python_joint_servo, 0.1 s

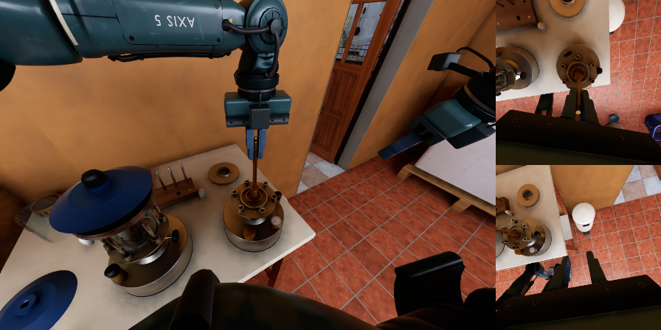R joints 109 100 -71 130 -75 96 18, 318 -378 291, 42 12 -90, 26 -97 -1, 31. L joints 123 -4 -99 77 -55 87 70, 392 -103 279, -1 -1 -100, -13 -99 1, 9. Torso joints 351. Base. Camera 112 -20 488, 75 -18 -64, -23 -97 0
right.servo_j([1.904, 1.747, -1.239, 2.270, -1.303, 1.676, 0.322])
right.gripper.move(0.031)
left.servo_j([2.139, -0.071, -1.731, 1.335, -0.962, 1.525, 1.216])
left.gripper.move(0.009)
torso.move(0.351)
base.move(0.000, 0.000, 0.000)

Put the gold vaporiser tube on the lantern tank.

left.servo_j([2.137, -0.073, -1.740, 1.350, -0.974, 1.512, 1.225])
left.gripper.move(0.000)
